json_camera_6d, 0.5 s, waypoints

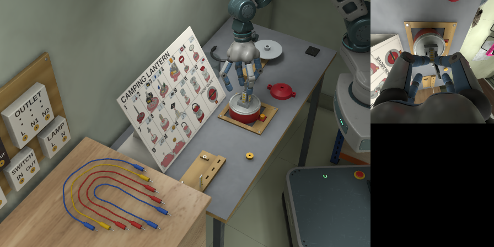R 202 -135 1821, 8 88 47, 24 44 -87, 53, tips 0 -21 156, 19 0 157, 0 51 158, -51 0 157. Base. Camera 1370, -3 -68 -73
{"arm": {"position": [0.202, -0.135, 1.821], "rotation": [0.968, -0.182, 0.173, 0.237, 0.436, -0.868], "gripper": 0.053, "thumb": [0.000, -0.021, 0.156], "index": [0.019, 0.000, 0.157], "middle": [0.000, 0.051, 0.158], "ring": [-0.051, 0.000, 0.157]}, "base": [0.000, 0.000, 0.000]}

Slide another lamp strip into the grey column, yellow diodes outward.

{"arm": {"position": [0.203, -0.130, 1.823], "rotation": [0.967, -0.169, 0.189, 0.248, 0.465, -0.850], "gripper": 0.048, "thumb": [0.000, -0.016, 0.155], "index": [0.013, 0.000, 0.154], "middle": [0.000, 0.051, 0.158], "ring": [-0.051, 0.000, 0.157]}, "base": [0.000, 0.000, 0.000]}
